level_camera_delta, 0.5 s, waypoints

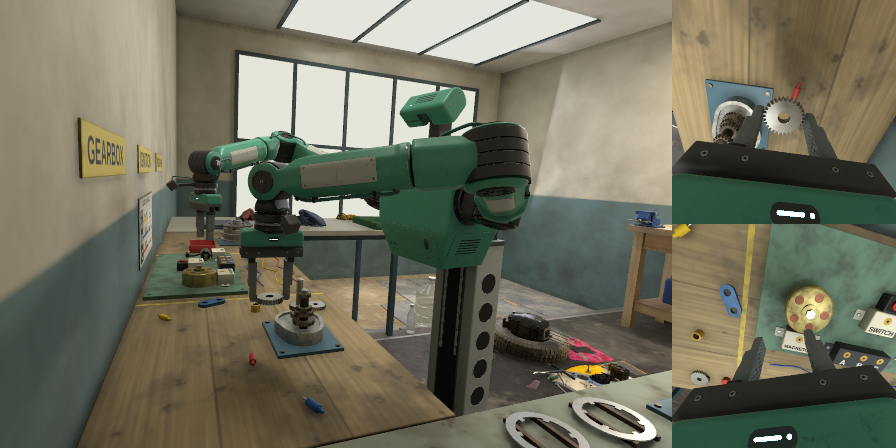R -375 189 1100, 0 100 0, -70 0 72, 50. L -113 224 691, 0 100 0, -95 0 -32, 51. Base. Camera 360, 1 12 99, 100 -5 0

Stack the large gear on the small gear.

R500500500500500500500 L538471622500496500490 B500500500
